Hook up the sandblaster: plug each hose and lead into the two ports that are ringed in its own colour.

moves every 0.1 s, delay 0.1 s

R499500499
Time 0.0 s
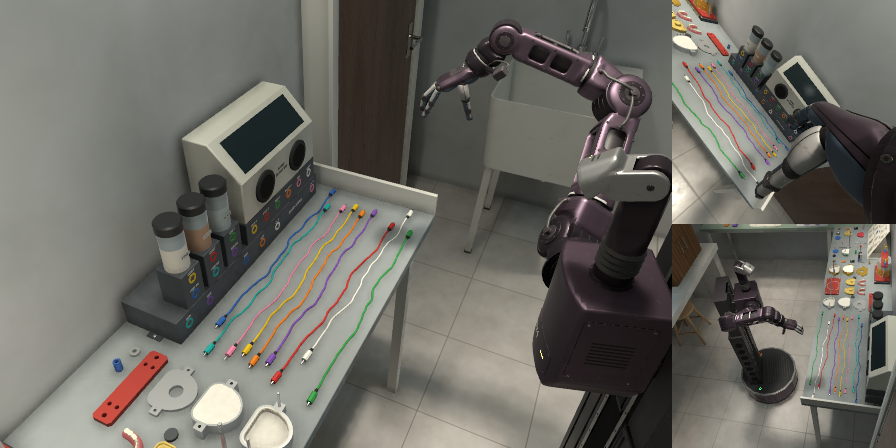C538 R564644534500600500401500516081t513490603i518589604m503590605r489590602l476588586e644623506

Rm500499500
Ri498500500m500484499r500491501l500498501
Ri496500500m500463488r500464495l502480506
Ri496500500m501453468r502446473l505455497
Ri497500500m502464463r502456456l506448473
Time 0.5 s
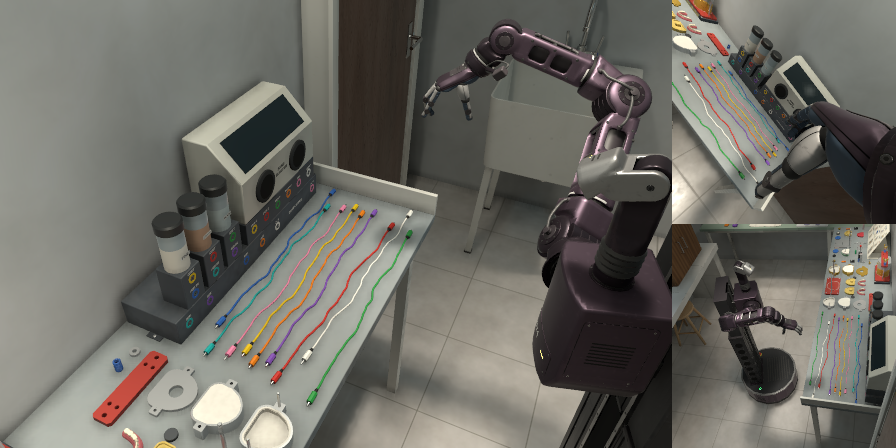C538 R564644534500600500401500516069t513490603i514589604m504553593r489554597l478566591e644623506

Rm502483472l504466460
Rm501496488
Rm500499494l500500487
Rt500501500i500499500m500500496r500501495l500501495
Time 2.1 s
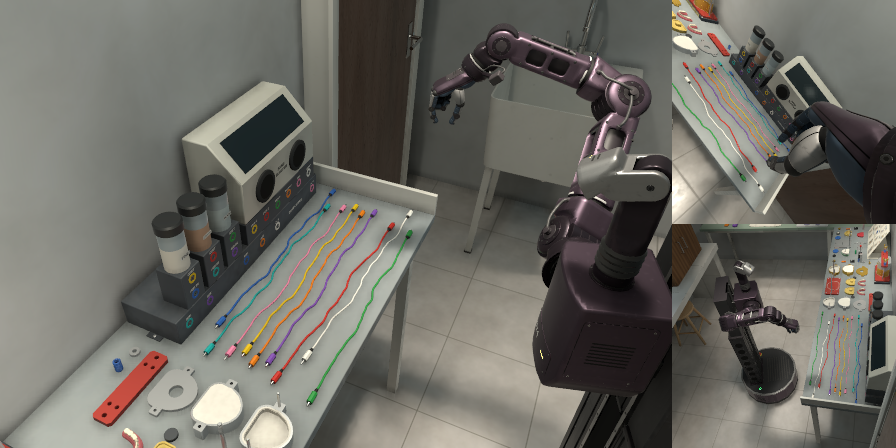C538 R562646532500600500401500516013t513521605i513555605m505537562r491534555l482533550e643623506

Rt500506499i500494499m500500499r500499500l501500500
Rt501512497i501489497m500500498r500500498l500500499
R499500499t500496502i499505502m500500501r500500501l500500501 B501501499
Rt499494502i499508502 B504505494
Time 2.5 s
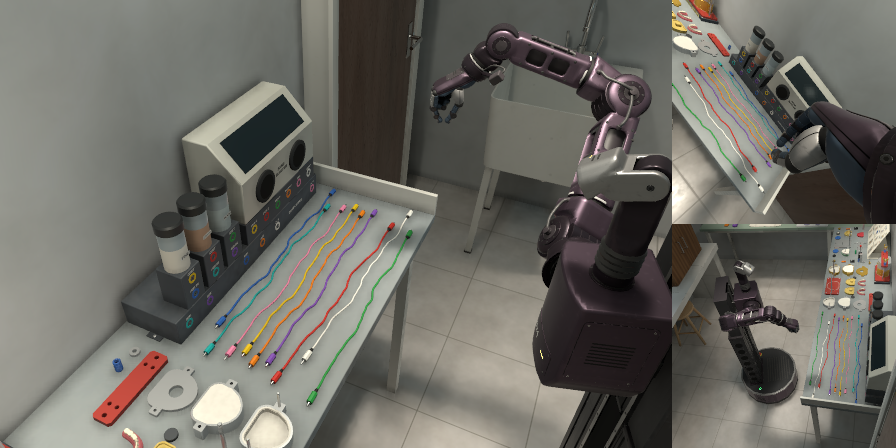C538 R562646532500600500401500516000t514532602i514545603m505537561r491534554l482533549e643623506

B511513486
Rm500500501 B519522477
Rt500498500 B527530468
B533537461
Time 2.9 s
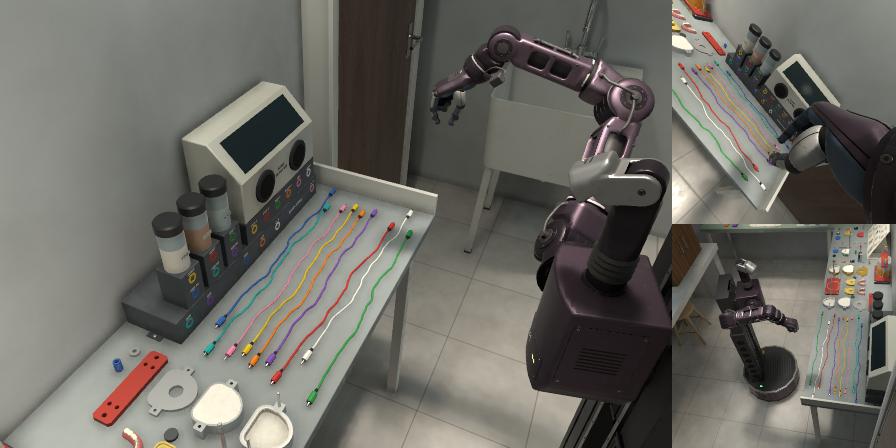C538 R562646529500600500402500521008t513524605i513554605m505537562r491534555l482533550e642623500

B538542455
B541545452
B543547449
B543547449
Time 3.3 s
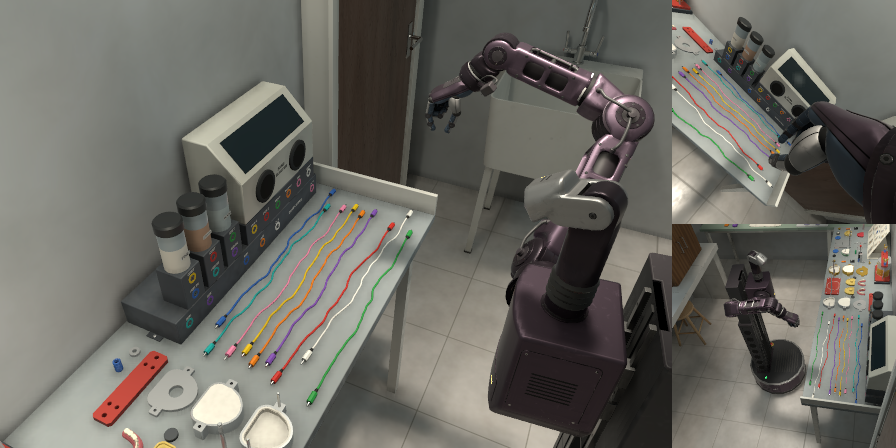C538 R558646521500600500406500535009t513524604i513554605m505537563r491534555l482533550e634623482

B542546450
B539542454
B535539458
B530533464
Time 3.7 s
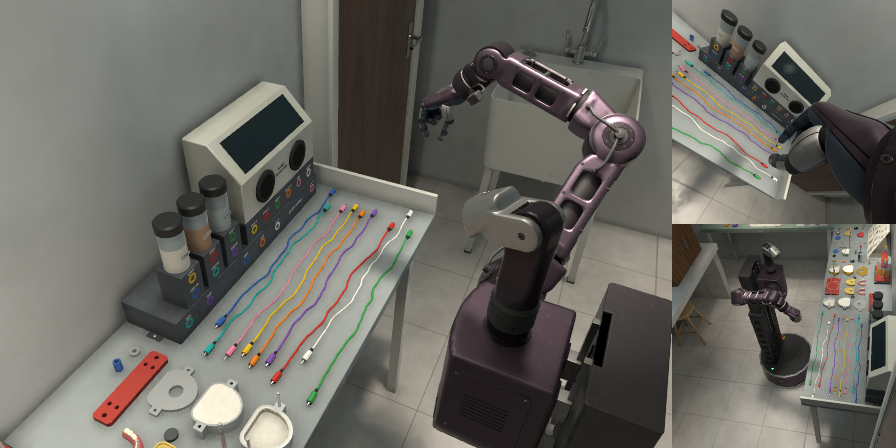C538 R554646514500600500412500548009t513524604i513554605m505537563r491534555l482533550e623623464

B523526472
B516518480
B508510489
hold
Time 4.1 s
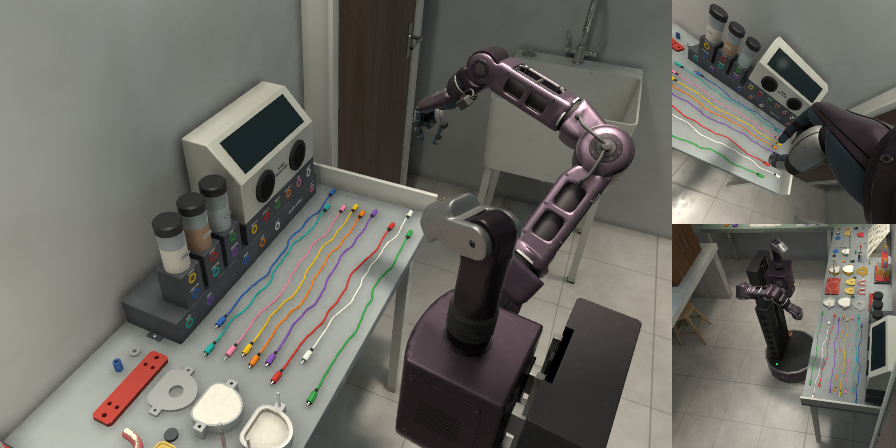C538 R551646511500600500416500555009t513524604i513554605m505537563r491534555l482533550e615623454

hold
hold
hold
hold
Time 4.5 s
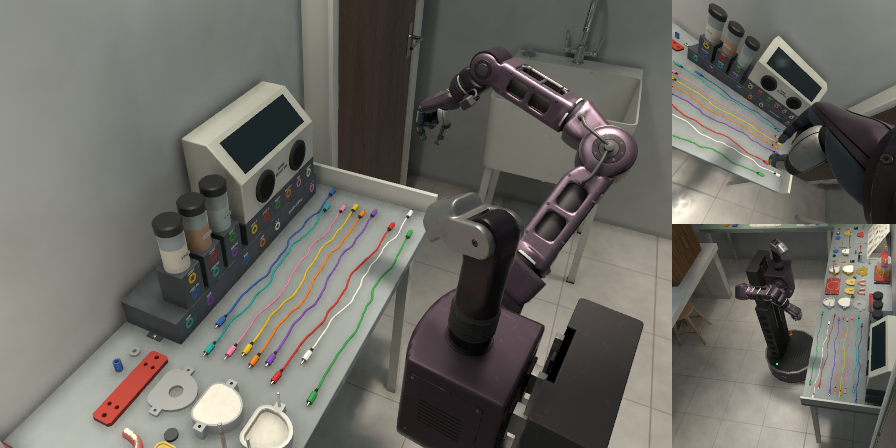C538 R552646511500600500417500555009t513524604i513554605m505537563r491534555l482533550e615623453

hold
hold
hold
R499501500
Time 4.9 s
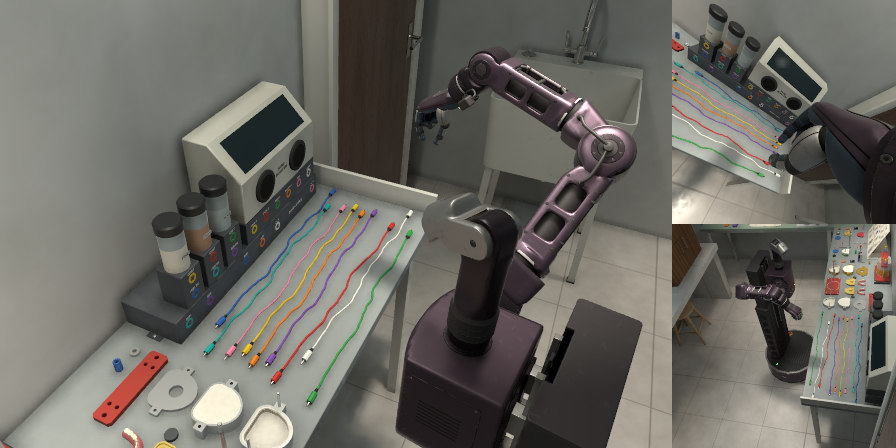C538 R552646511500600500417500555009t513524604i513554605m505537563r491534555l482533550e615623453

R499506502499501500500
R501515507497504501500e503510509
R502527513495507502500e506518515
R501539517493508502500e506525520
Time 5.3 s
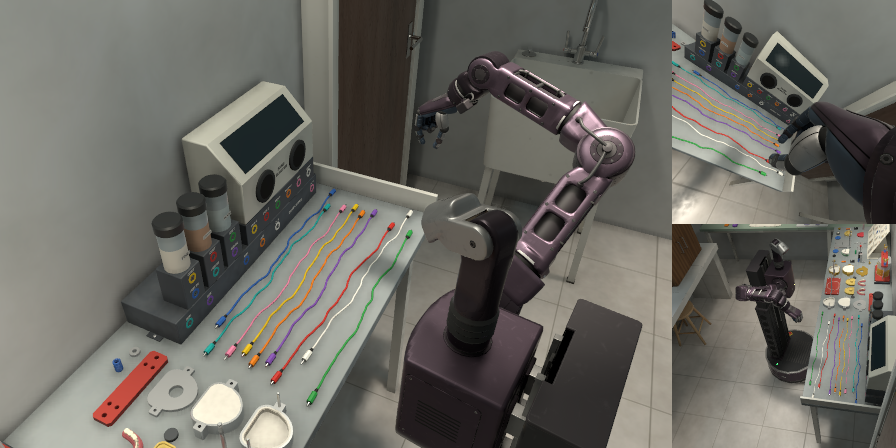C538 R552651513499600497419501558009t513524604i513554605m505537563r491534555l482533550e615625455

R497551519491509502500e505531525
R491561518490510501500e503538529
R483569514490510502500e499544532
R472574508490509502500e494548532
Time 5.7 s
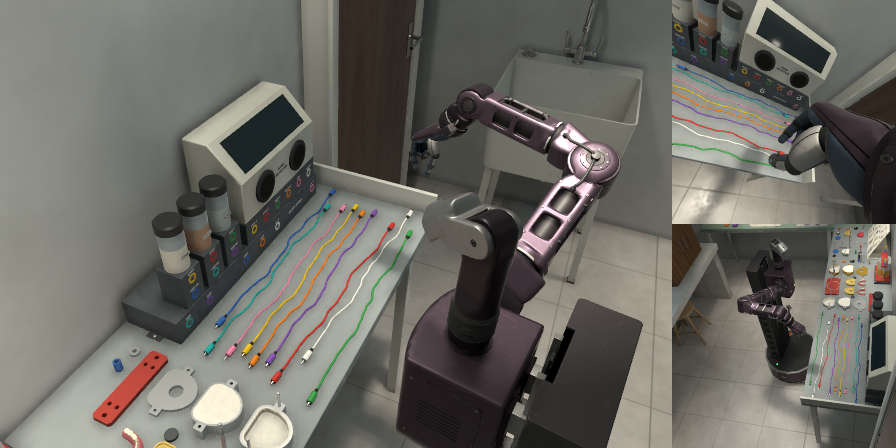C538 R550674520494598483428507569009t513524604i513554605m505537563r491534555l482533550e618638465

R461577501490507502500e486552534
R448576491490505503500e479554533
R437571480492503505500e471555532
R428564468493500506500
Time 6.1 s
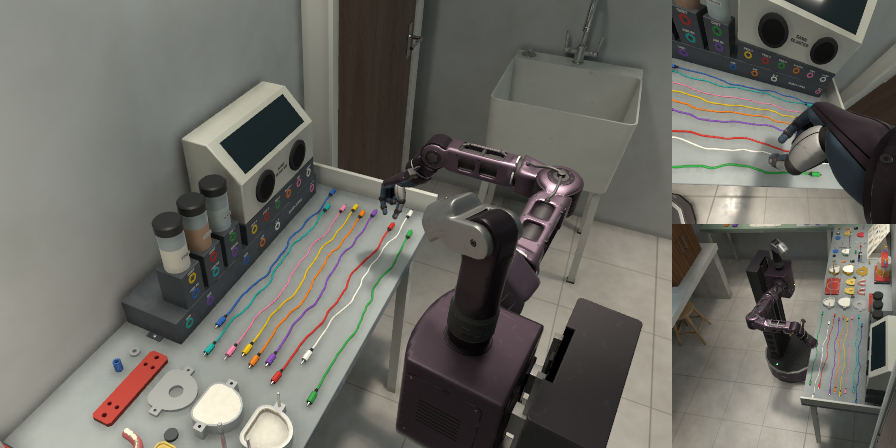C538 R532707519488594469434515573009t513524604i513554605m505537563r491534555l482533550e612660479

R422552457494497507500e455547525
R420542447495495508500e452542519
R421529439497493510500e449536514
R428519433497492511500e448530509
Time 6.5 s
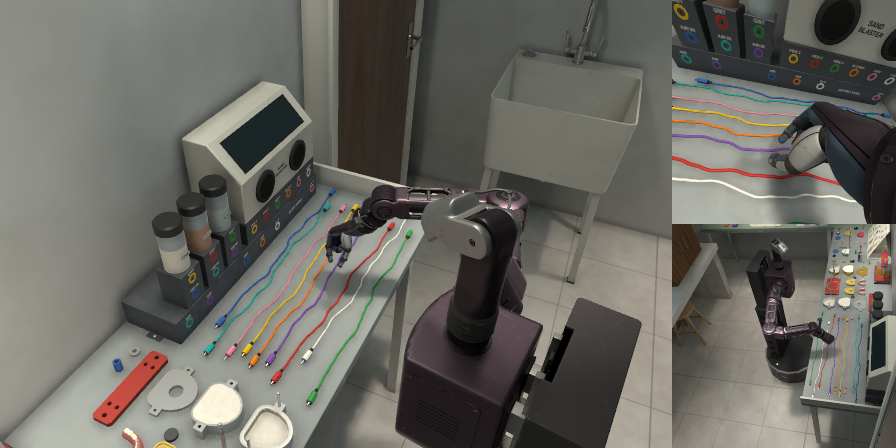C538 R498728500480589460428514568009t513523604i513554605m505537563r491534555l482533550e593681490

R436510430496491511500e448523505
R446504431497490510500e453517502
R458500437497490509500e459510500
R469497445497491508500e466507498
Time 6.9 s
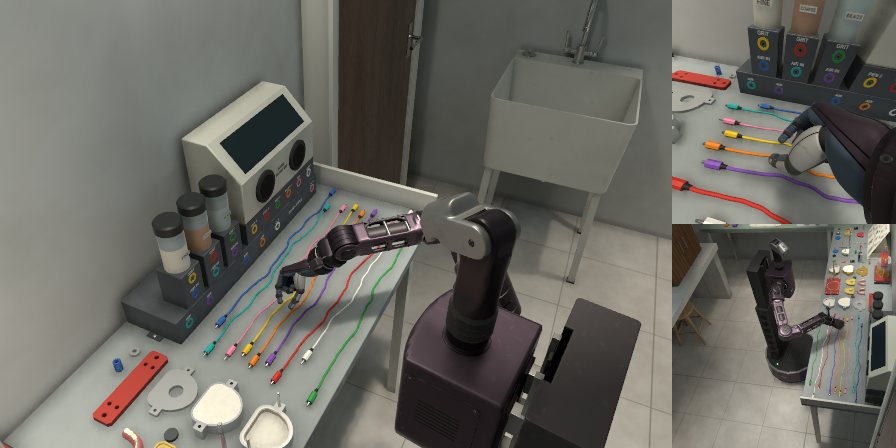C538 R469732467473583451416505555009t513523604i513554605m505537563r491534555l482533550e566692493

R479496457498493506500e475506497
R486496469498495505500e483503498
R493497483e491500499
R498499493
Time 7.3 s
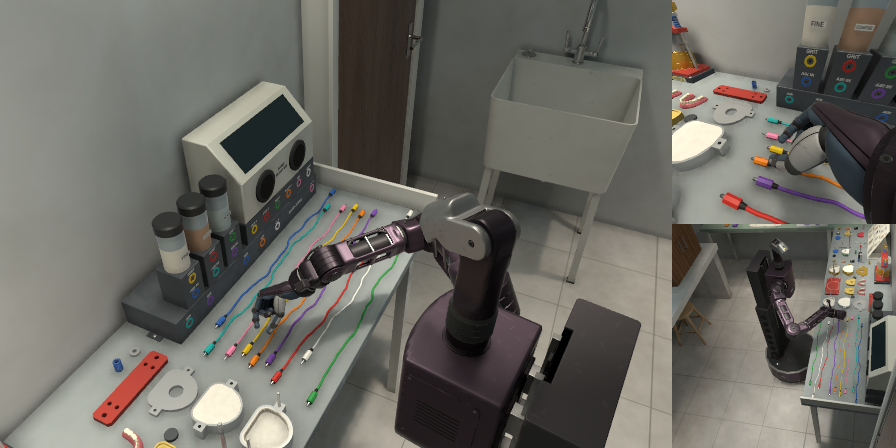C538 R463731453471580447412500548009t513523604i513554605m505537563r491534555l482533550e559694492

hold
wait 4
R501500499
hold
R501499499
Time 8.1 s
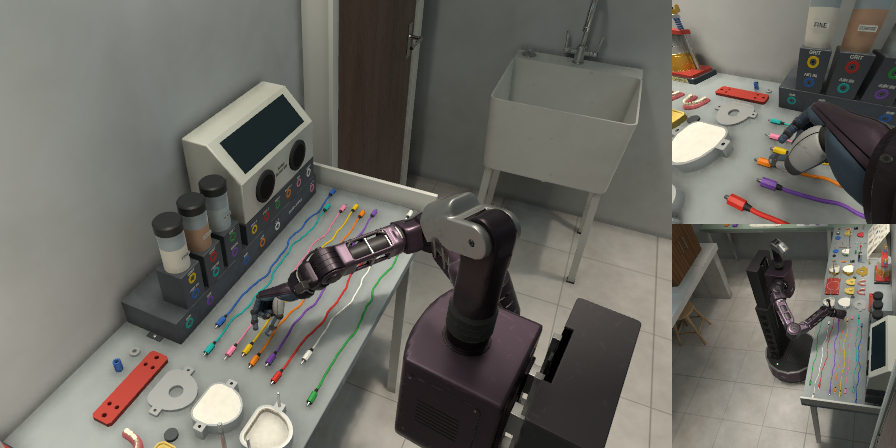C538 R463731453471580447412500548009t513523604i513554605m505537563r491534555l482533550e558694492

hold
hold
R500504499
R500509499
R500514498
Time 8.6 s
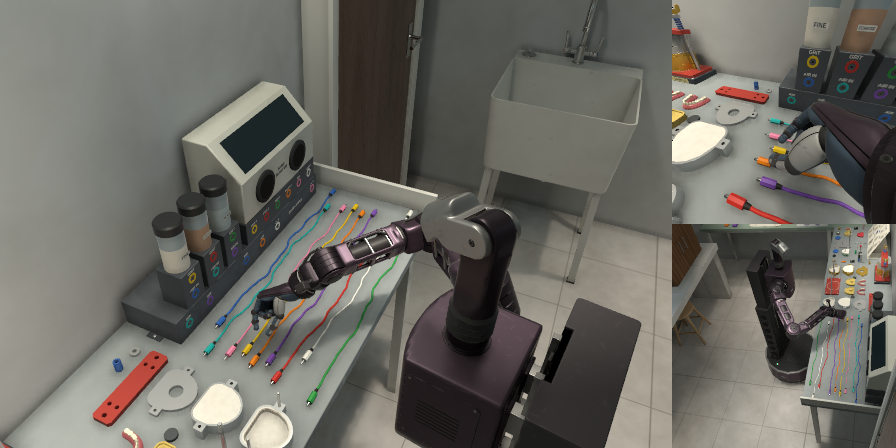C538 R463731453471580447412500548009t513523604i513554605m505537563r491534555l482533550e558694492

R500517498
R500518499
R500517499501499500500
R500512499
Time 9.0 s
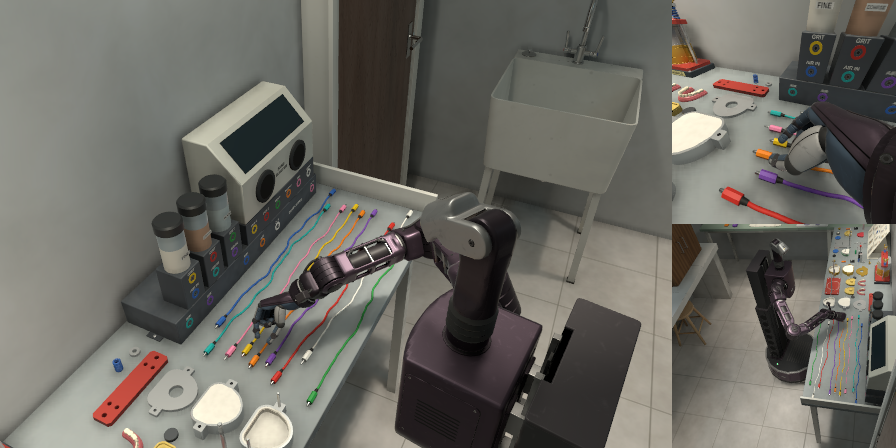C538 R463738453471580447412500548009t513523604i513554605m505537563r491534555l482533550e558698490

R500506499
R500502499
hold
R500500499
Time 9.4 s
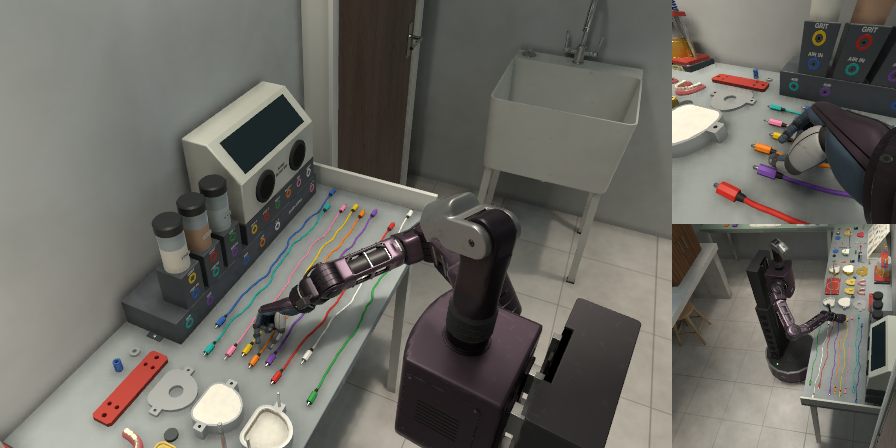C538 R463742453472580447412500547009t513523604i513554605m505537563r491534555l482533550e558700490

hold
R500500498
R497503496
R493506493500498501500
R490510491500497501500
R490513491500497500500
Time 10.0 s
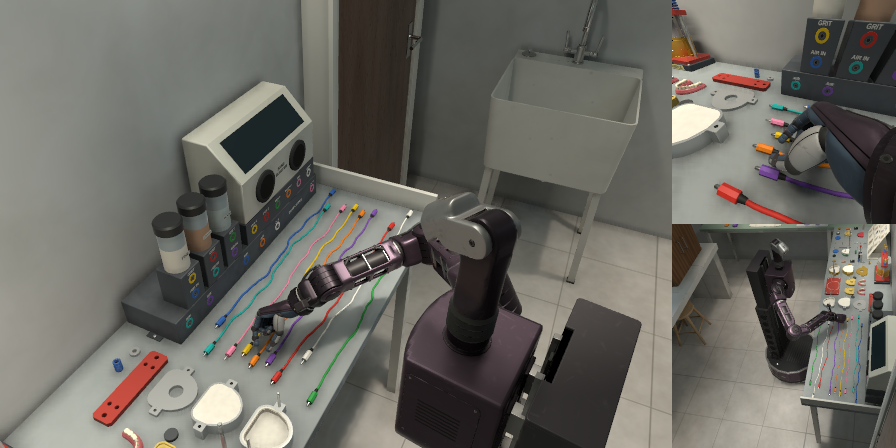C538 R461743451472580447411500546009t513523604i513554605m505537563r491534555l482533550e557701489

R493513492
R497512495501499500500
R499509498
R500506499
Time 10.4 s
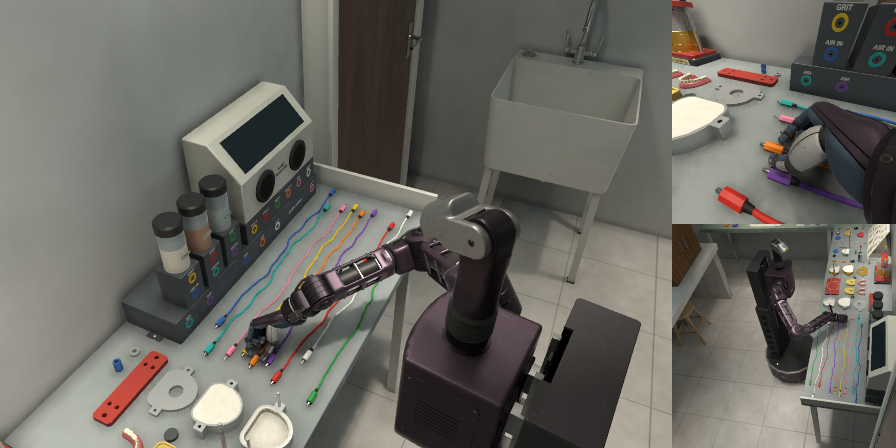C538 R458749449474580446410499543009t513524604i513554605m505537563r491534555l482533550e553705487

R500504499
hold
R500503499500500499500t498500500i499501500
hold
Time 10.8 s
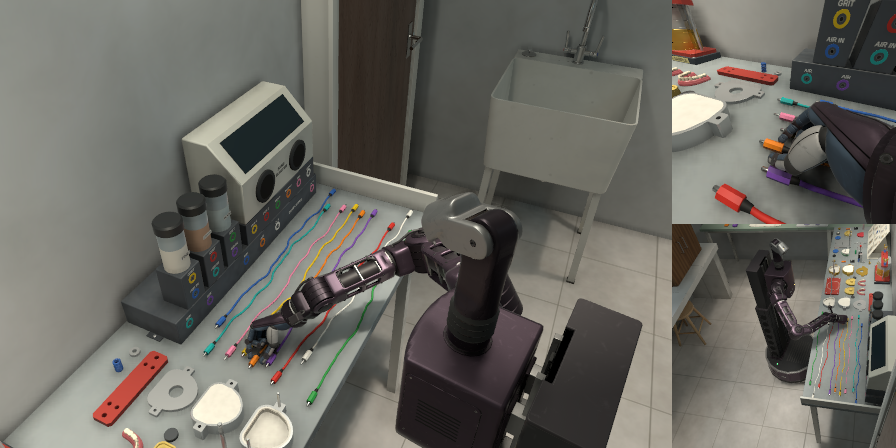C538 R458750449473580446410499543009t514524604i513554605m505537563r491534555l482533550e553705487

hold
Rt498504500i500496500
Rt499504500
Rt499505500i500495500
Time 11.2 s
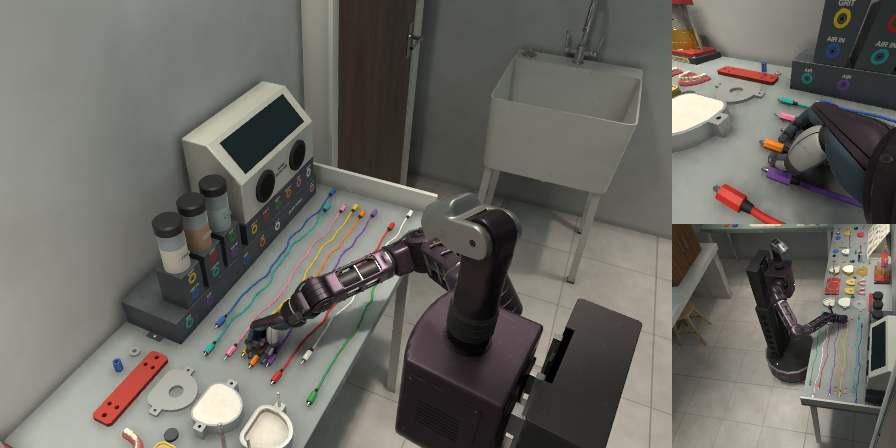C538 R458750449473580446410499543008t514525605i513554606m505537563r491534555l482533550e553705487

Rt499505500i501494500
Rt499504500i501494500
Rt499504498i501494498
Rt500515494i502484493m500500498r500500498l500500498
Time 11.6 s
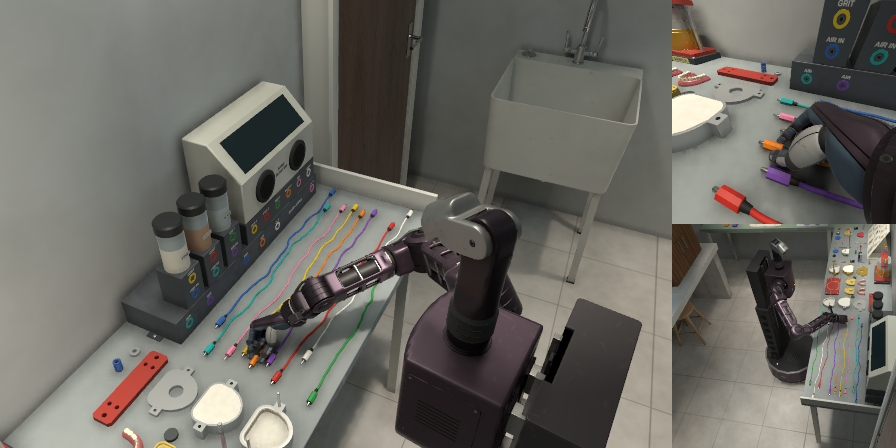C538 R458750449473580446410499543004t514528605i514551606m505537563r491534555l482533550e553705487

Rt501525489i504475487m500500497
Rt502529486i505473485r500500497l501500498
Ri505474486m500500497l501501498
Rt502527487m500500497r500500498
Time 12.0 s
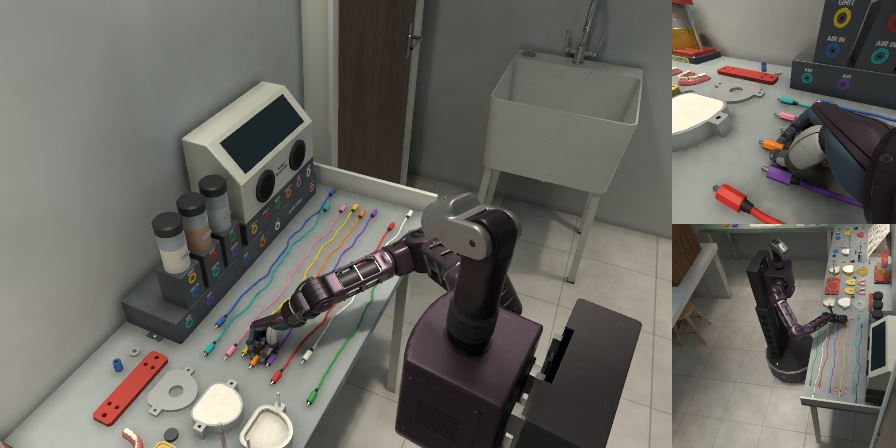C538 R458750449473580446410499543001t514529604i514549605m505537560r492534553l482533548e553705487

Rr500500498l500500498
hold
R500502499m500500497r500500498l500500498
R501499501
R502494504r500500498l500501498
R504485508t502524489i504476488m500500498r500501498
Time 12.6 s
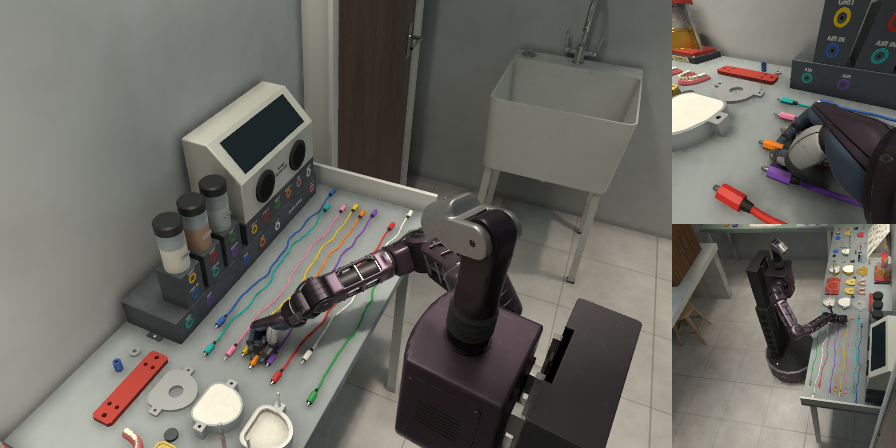C538 R459750449474580446410500543001t514529604i514549605m506537555r492534550l482534545e553704487

R506477512500502500500t500516494i502484494m500500498l500501498e508482509
R506470518499505499500t500512496i501488496m500501498r500501498
R506467523499509498500r500501499l500501499
R506465526499513498500
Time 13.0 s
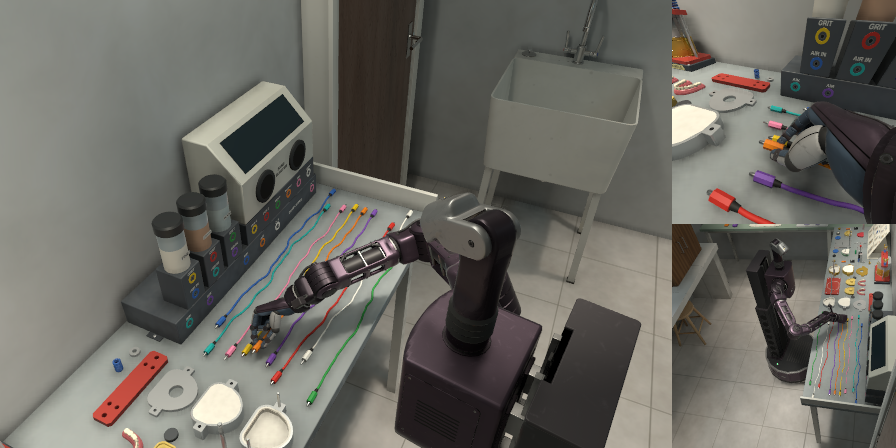C538 R461741455472580447411500547002t514529604i513550606m506537553r492535548l482535543e556698490

R505465527498516497500r500501499
R505469529497518497500
R504475530498518497500
R505481531498518497500
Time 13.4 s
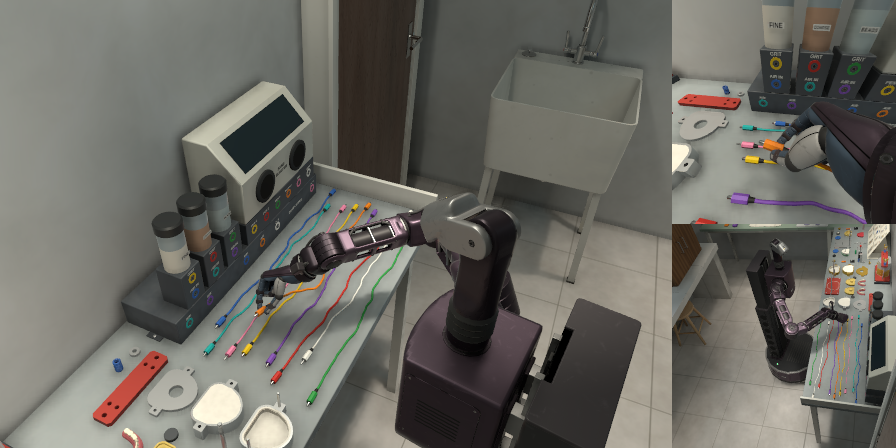C538 R463727467464580452425505565003t514529604i513550606m506538553r492536547l482535543e561691493

R505485533497518497500
R506490535497518498500e507491502
R507494537497518498500e507491502
R508497538497518498500
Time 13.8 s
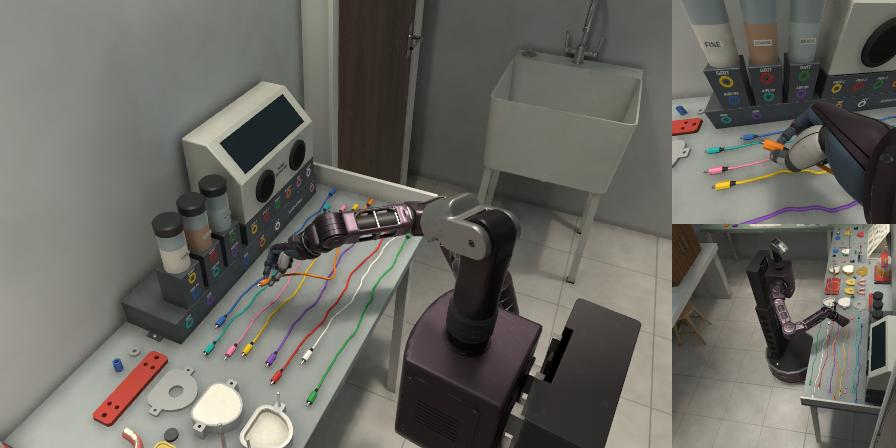C538 R465720482455579459445511583003t514529604i513550606m506538553r492536547l482535542e564687494

R508499538497518498500
R508501538497518498500
R508502538497518499500
R509504537497518499500
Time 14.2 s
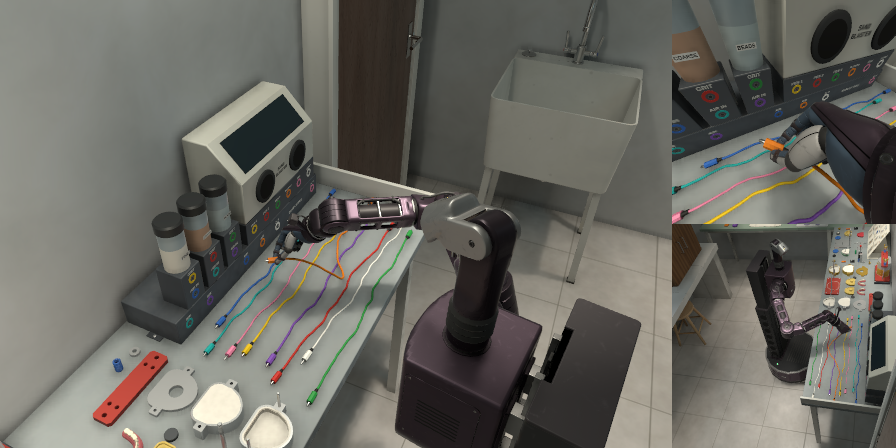C538 R468720500447579468469518594003t514529604i513550606m506538553r492536547l482535542e566685494

R509508535497518499500
R509514533496518500500
R509519530496518500500
R508523527497518500500e495505499
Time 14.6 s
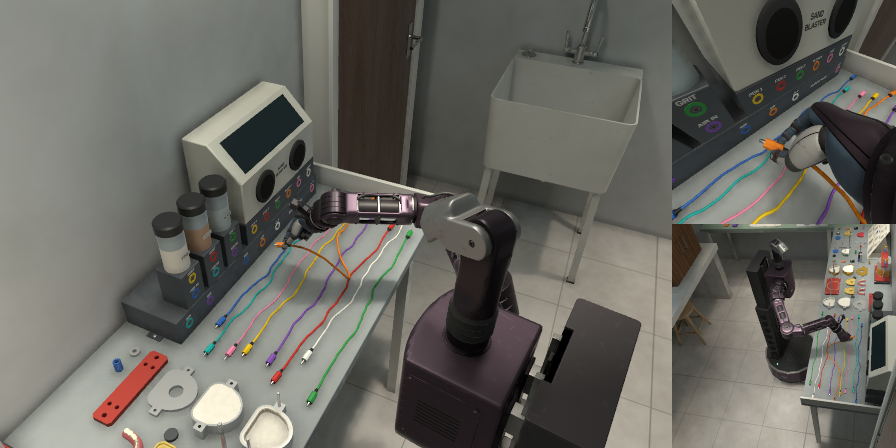C538 R472724516441578478495524597003t514529604i513550606m506538553r492536547l482535542e567687494

R506526524497518500500
R500525521497518500500t502514495i503485494
R493523518497518501500t502517494i503483493
R486519514497517501500t502520492i504480491
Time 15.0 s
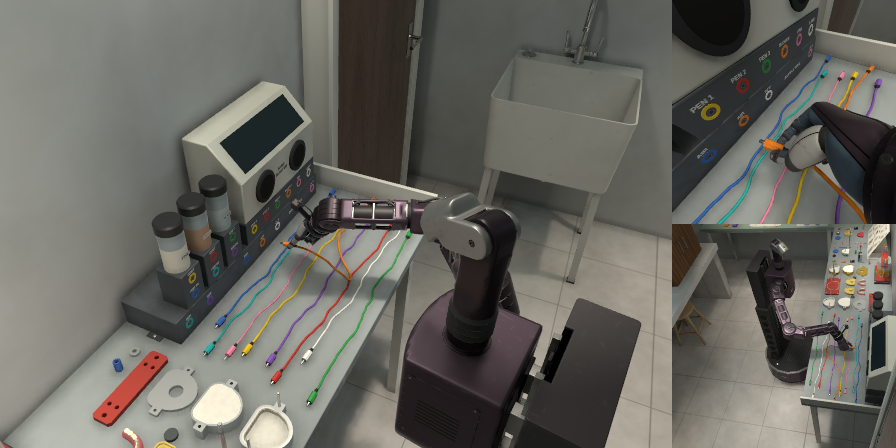C538 R474734528436577491521529593003t514529604i513550606m506538553r492536547l482535542e563690493

R482516510498514501500t501523490i504478489
R481512507498511501500t502525489i505475488
R483508506499509501500t502527487i505473486
R487504505500505500500
